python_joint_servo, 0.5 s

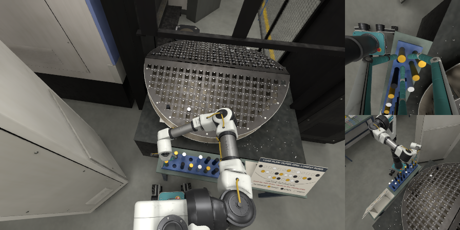R joints 78 14 -121 101 -111 61 -58, 326 28 174, 0 0 -100, 89 -45 0, 36, tips 0 -24 200, 21 12 200, -21 13 199. Torso joints 501. Base. Camera 42 -7 1364, 48 -2 -88, -4 -100 0
arm.servo_j([1.358, 0.246, -2.103, 1.760, -1.929, 1.059, -1.008])
arm.gripper.move(0.036)
arm.move_thumb(0.000, -0.024, 0.200)
arm.move_index(0.021, 0.012, 0.200)
arm.move_middle(-0.021, 0.013, 0.199)
torso.move(0.501)
base.move(0.000, 0.000, 0.000)

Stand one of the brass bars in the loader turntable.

arm.servo_j([1.316, 0.233, -2.119, 1.711, -1.957, 1.033, -1.018])
arm.gripper.move(0.022)
arm.move_thumb(0.000, -0.020, 0.200)
arm.move_index(0.013, 0.007, 0.200)
arm.move_middle(-0.015, 0.009, 0.199)
